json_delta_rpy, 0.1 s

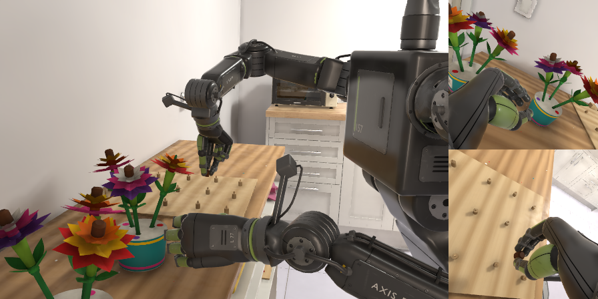R 407 -276 109, 12 10 -99, -48 -86 -15, 8, tips 15 34 124, 23 58 125, 6 57 126, -10 43 56, -22 42 51. L 448 141 130, 30 -87 -40, -95 -25 -16, 11, tips 15 -34 124, 21 -60 125, 4 -60 125, -12 -60 122, -28 -62 109. Base. Camera 442 786 419, -7 -97 -23, -100 7 1

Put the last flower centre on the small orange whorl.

{"right": {"position": {"x": 7.0, "y": 19.2, "z": 10.2}, "rotation": {"roll": 1.0, "pitch": -0.5, "yaw": -2.7}, "grip": 0.00}, "left": {"grip": 0.11}}
